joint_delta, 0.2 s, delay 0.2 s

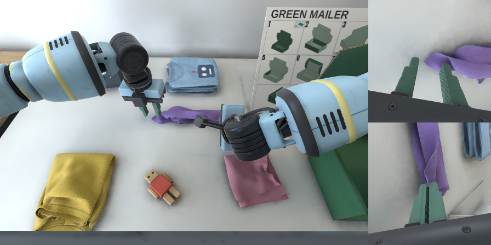R joints 127 28 -124 122 31 -73 25, 524 -117 812, 70 1 -72, 72 0 70, 2. L joints 109 26 -86 86 83 -83 50, 557 102 814, 0 -10 -99, -17 -98 10, 32. Torso joints 366. Base. Head 0 54. Camera 201 0 1257, 58 0 -81, 0 -100 0

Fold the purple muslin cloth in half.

R500500500500500500500503 L486495496494493509494500 B500500500
